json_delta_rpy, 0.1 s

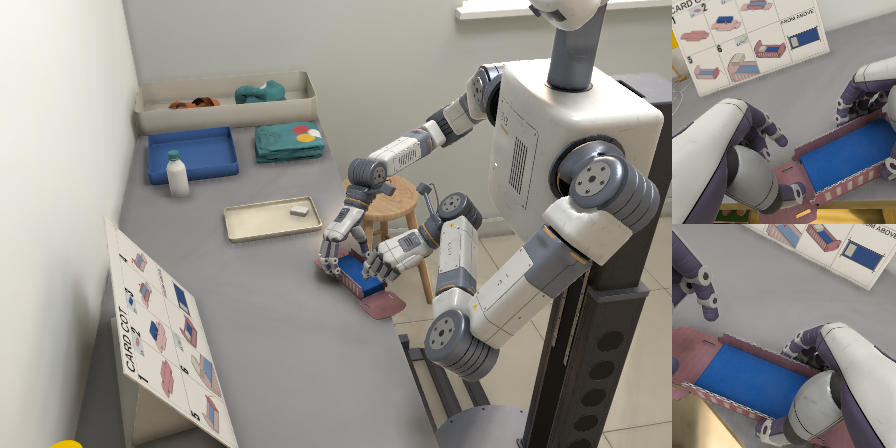R 400 -183 29, -13 35 -93, 91 41 3, 66, tips 16 3 124, 21 84 125, 4 85 126, -13 84 121, -27 91 109. L 353 -96 70, 32 -25 -91, -91 -35 -23, 28, tips 14 -17 125, 15 -76 126, 6 -43 74, -10 -40 66, -21 -39 59. Base. Camera 601 970 917, -12 -83 -55, -99 16 -2

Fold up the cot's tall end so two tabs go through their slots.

{"right": {"grip": 0.53}, "left": {"position": {"x": -6.8, "y": 2.5, "z": -4.0}, "rotation": {"roll": -0.4, "pitch": -4.2, "yaw": -0.8}}}
